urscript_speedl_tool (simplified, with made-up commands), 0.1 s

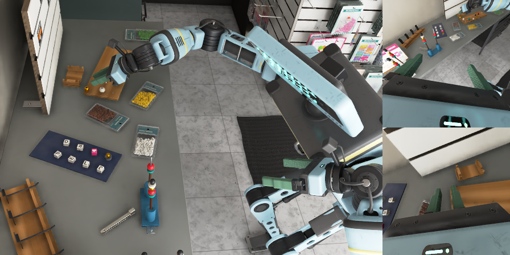R -226 945 1095, -81 59 5, 6 0 100, 24. L 293 760 601, -76 50 43, 61 30 74, 110. Base. Camera 1832, 8 72 69, 99 -11 0

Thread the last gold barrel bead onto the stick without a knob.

right: speedl(in_tool([-0.025, 0.056, 0.093, -0.24, 0.02, 0.17]), a=5)
right: rq_move(200)
left: speedl(in_tool([0.000, 0.000, 0.000, 0.00, 0.00, 0.00]), a=5)
left: rq_move(0)
set_base([0.000, 0.000, 0.00])
